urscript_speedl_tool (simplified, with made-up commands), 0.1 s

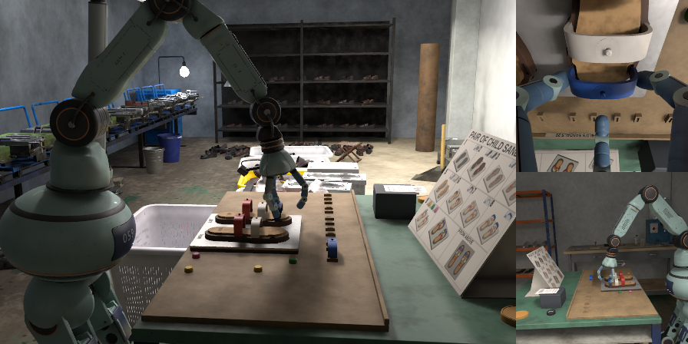R 67 370 1306, 20 98 -3, 58 -9 81, 70, tips 0 -46 146, 41 24 146, -31 18 145. Base. Camera 1299, 0 21 98, 100 1 0

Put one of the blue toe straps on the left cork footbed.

speedl(in_tool([-0.001, -0.004, 0.019, 0.00, 0.00, 0.00]), a=5)
rq_move(156)
set_thumb([0.000, 0.000, 0.000])
set_index([0.000, 0.000, 0.000])
set_middle([0.000, 0.000, 0.000])
set_base([0.000, 0.000, 0.00])
